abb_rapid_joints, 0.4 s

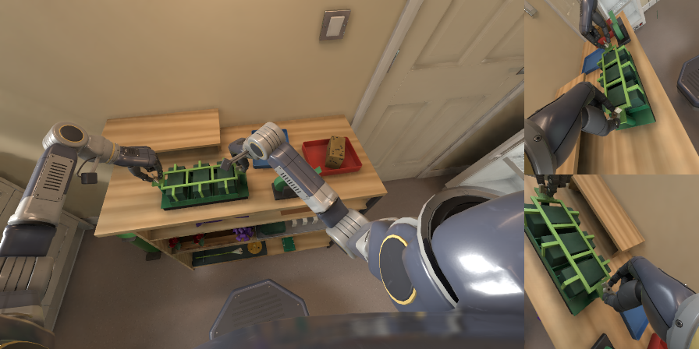R joints 22 29 -48 96 17 -77 10, 520 -65 125, 0 0 -100, 93 38 0, 6, tips 15 31 124, 16 59 126, 6 44 66, -10 41 59, -21 40 53. L joints 40 57 -59 60 82 -85 -75, 552 213 125, 0 0 -100, -12 99 0, 5, tips 15 -32 125, 16 -60 126, 7 -43 67, -10 -41 59, -22 -40 54. Torso joints 644. Base. Head -16 56. Camera 102 -19 693, 53 -15 -83, -27 -96 0
T_ROB_R: MoveAbsJ [21.6,28.8,-48.2,95.6,16.8,-77.5,9.8], vmax, fine, tool0;
T_ROB_R: g_MoveTo 5.8;
T_ROB_R: Set_thumb [15.2,30.7,124.2];
T_ROB_R: Set_index [16.1,58.9,125.6];
T_ROB_R: Set_middle [6.4,44.2,66.4];
T_ROB_R: Set_ring [-9.9,40.9,59.4];
T_ROB_R: Set_little [-21.5,40.4,53.4];
T_ROB_L: MoveAbsJ [40.2,56.8,-58.9,59.7,81.6,-85.4,-74.9], vmax, fine, tool0;
T_ROB_L: g_MoveTo 4.7;
T_ROB_L: Set_thumb [15.0,-31.8,124.8];
T_ROB_L: Set_index [15.8,-59.6,126.3];
T_ROB_L: Set_middle [6.8,-43.5,66.6];
T_ROB_L: Set_ring [-9.8,-40.7,59.5];
T_ROB_L: Set_little [-21.6,-40.2,54.1];
Set_torso [644.2];
Set_base [0.0,0.0,0.0];
Set_head [-16.0,56.1];

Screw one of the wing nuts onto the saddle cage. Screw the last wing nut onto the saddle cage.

T_ROB_R: MoveAbsJ [21.3,29.3,-47.9,96.0,17.0,-78.2,10.1], vmax, fine, tool0;
T_ROB_R: g_MoveTo 26.4;
T_ROB_R: Set_thumb [15.2,15.7,124.1];
T_ROB_R: Set_index [15.2,76.9,125.4];
T_ROB_R: Set_middle [6.4,45.2,69.4];
T_ROB_R: Set_ring [-9.9,40.8,61.4];
T_ROB_R: Set_little [-21.5,40.4,56.4];
T_ROB_L: MoveAbsJ [40.5,57.0,-58.7,60.3,81.7,-85.8,-74.5], vmax, fine, tool0;
T_ROB_L: g_MoveTo 25.1;
T_ROB_L: Set_thumb [15.2,-15.7,123.8];
T_ROB_L: Set_index [14.8,-76.6,125.1];
T_ROB_L: Set_middle [6.8,-43.5,68.6];
T_ROB_L: Set_ring [-9.8,-39.7,62.5];
T_ROB_L: Set_little [-21.6,-40.2,56.1];
